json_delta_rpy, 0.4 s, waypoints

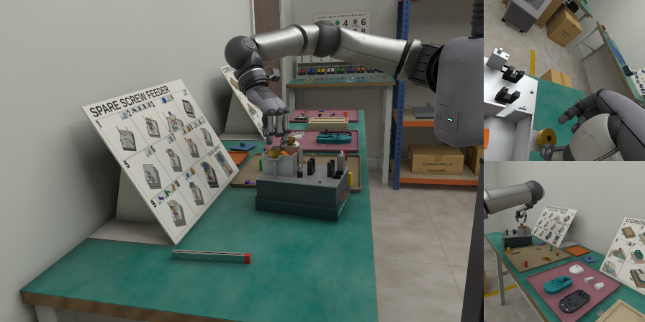R 496 25 157, 0 0 -100, -44 90 0, 20, tips 12 17 104, 13 62 106, 5 37 62, -8 34 55. Base. Camera 614 802 369, -6 -95 -30, -99 8 -6

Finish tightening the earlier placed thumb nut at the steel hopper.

{"arm": {"position": {"x": 6.9, "y": -4.2, "z": 0.6}, "rotation": {"roll": 0.1, "pitch": 0.0, "yaw": 13.7}, "grip": 0.26, "thumb": {"thumb_x": 0.2, "thumb_y": 0.1, "thumb_z": 0.0}, "index": {"index_x": 0.0, "index_y": 0.1, "index_z": 0.0}, "middle": {"middle_x": 0.0, "middle_y": 0.0, "middle_z": 0.7}, "ring": {"ring_x": 0.0, "ring_y": 0.0, "ring_z": 0.1}}}
